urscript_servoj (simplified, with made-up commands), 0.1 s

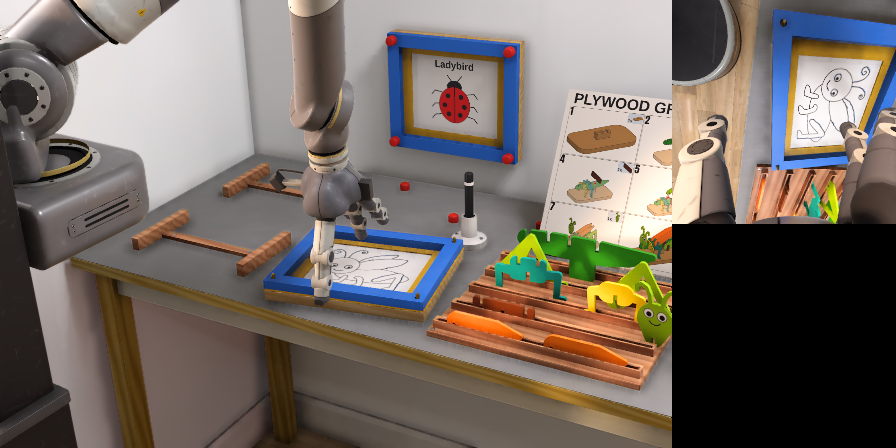R joints 44 52 31 121 109 -22 -139, 519 -110 93, 15 4 -99, 96 24 15, 152, tips 0 -90 177, 30 121 160, 0 90 178, -30 118 163. Torso joints 873. Base. Camera -669 -1002 826, 73 55 -41, 58 -81 -6
servoj([0.7698, 0.9052, 0.5422, 2.1052, 1.9072, -0.3845, -2.4278])
rq_move(0)
set_thumb([0.000, -0.090, 0.177])
set_index([0.030, 0.121, 0.160])
set_middle([0.000, 0.090, 0.178])
set_ring([-0.030, 0.118, 0.163])
set_torso([0.873])
set_base([0.000, 0.000, 0.0000])

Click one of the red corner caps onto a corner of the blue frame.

servoj([0.7722, 0.9037, 0.5448, 2.1060, 1.9107, -0.3862, -2.4307])
rq_move(7)
set_thumb([0.000, -0.083, 0.176])
set_index([0.030, 0.125, 0.157])
set_middle([0.000, 0.081, 0.178])
set_ring([-0.030, 0.124, 0.157])
set_base([0.000, 0.000, -0.0001])
